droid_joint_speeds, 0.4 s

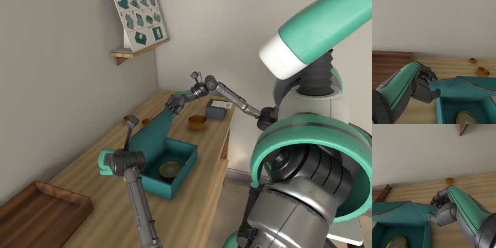R joints 24 33 -5 121 45 -70 57, 546 -161 178, 19 68 -70, 96 -26 1, 19, tips 15 30 124, 21 64 125, 4 63 125, -13 65 121, -27 65 109. L joints 37 60 -29 120 54 -51 75, 547 157 174, 17 -68 -71, -97 -25 0, 21, tips 15 -28 124, 21 -66 125, 4 -63 125, -12 -63 121, -28 -65 109. Torso joints 217. Base. Camera 129 546 628, 37 -77 -52, -90 -43 -1

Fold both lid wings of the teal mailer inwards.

[-0.04, -0.08, -0.06, 0.14, -0.40, -0.08, 0.34, 0.94, 0.001, 0.015, 0.000, 0.000, -0.015, 0.000, 0.000, -0.016, 0.000, 0.000, -0.013, 0.000, 0.000, -0.013, 0.000, -0.02, -0.05, -0.02, 0.15, -0.44, -0.19, 0.49, 0.91, 0.000, -0.015, 0.000, 0.000, 0.009, 0.000, 0.000, 0.016, 0.000, 0.000, 0.008, 0.000, 0.000, 0.017, 0.000, -0.003, 0.000, 0.000, 0.000]
